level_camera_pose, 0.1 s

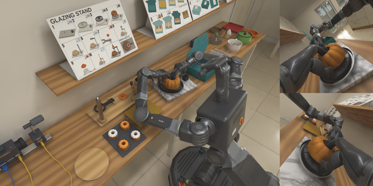R 277 893 1103, -37 91 -18, -81 -41 -42, 41, tips 15 20 123, 24 75 125, 6 76 125, -11 43 56, -22 42 51. L 192 894 1060, 40 89 21, -80 45 -39, 41, tips 15 -22 124, 24 -78 126, 7 -78 125, -10 -43 56, -22 -42 50. Base. Camera 987, 0 69 72, 100 0 0
R569723526463591482419459458041t500500500i500500500m500500500r500500500l500500500 L548724515540589521420545461041t500500500i500500500m500500500r500500500l500500500 B500500500

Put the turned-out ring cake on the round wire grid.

R570724526464592483418460458026t500508499i500490498m500491497l501500500 L547725515541588522420547461026t500491498i500509499m499512497l501501500
